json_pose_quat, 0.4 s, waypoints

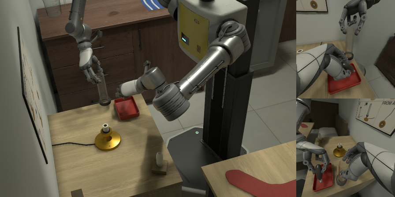R 522 -188 188, -32 34 -88, 73 68 0, 34, tips 14 25 134, 25 75 136, 6 75 135, -11 46 61. L 428 -113 102, -14 -56 -82, -97 24 0, 20, tips 15 -32 134, 26 -68 135, 7 -67 135, -11 -47 60. Base. Camera 984 1162 1228, -36 -68 -64, -86 50 -5
{"right": {"position": [0.522, -0.188, 0.188], "rotation": [0.224, -0.386, -0.890, -0.096], "gripper": 0.034, "thumb": [0.014, 0.025, 0.134], "index": [0.025, 0.075, 0.136], "middle": [0.006, 0.075, 0.135], "ring": [-0.011, 0.046, 0.061]}, "left": {"position": [0.428, -0.113, 0.102], "rotation": [0.236, 0.588, -0.751, 0.185], "gripper": 0.020, "thumb": [0.015, -0.032, 0.134], "index": [0.026, -0.068, 0.135], "middle": [0.007, -0.067, 0.135], "ring": [-0.011, -0.047, 0.060]}, "base": [0.000, 0.000, 0.000]}

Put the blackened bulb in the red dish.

{"right": {"rotation": [0.226, -0.384, -0.890, -0.095], "gripper": 0.020, "thumb": [0.012, 0.047, 0.128], "index": [0.025, 0.064, 0.133], "middle": [0.007, 0.065, 0.132], "ring": [-0.011, 0.045, 0.061]}, "left": {"position": [0.428, -0.112, 0.096], "gripper": 0.005, "thumb": [0.013, -0.042, 0.131], "index": [0.025, -0.065, 0.134], "middle": [0.007, -0.062, 0.133]}}
